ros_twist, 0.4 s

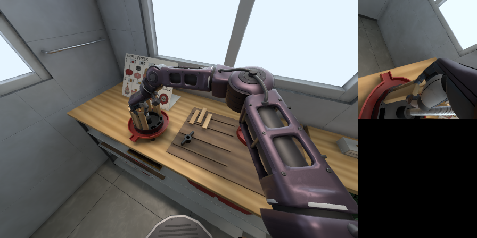R 528 146 179, 13 2 -99, 2 100 2, 12, tips 13 22 104, 13 55 106, 5 38 53, -9 36 47, -18 35 43. Base. Camera 133 -4 526, 71 -3 -70, -4 -100 0

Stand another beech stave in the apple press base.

twist: {linear: {x: 0.007, y: 0.040, z: 0.001}, angular: {x: 0.00, y: 0.01, z: -0.58}}
gripper: {position: 0.000}
thumb: {thumb_x: 0.000, thumb_y: 0.000, thumb_z: 0.000}
index: {index_x: 0.000, index_y: 0.000, index_z: 0.000}
middle: {middle_x: 0.000, middle_y: 0.000, middle_z: 0.000}
ring: {ring_x: 0.000, ring_y: 0.000, ring_z: 0.000}
little: {little_x: 0.000, little_y: 0.000, little_z: 0.000}
cmd_vel: {linear: {x: 0.000, y: 0.000}, angular: {z: 0.000}}
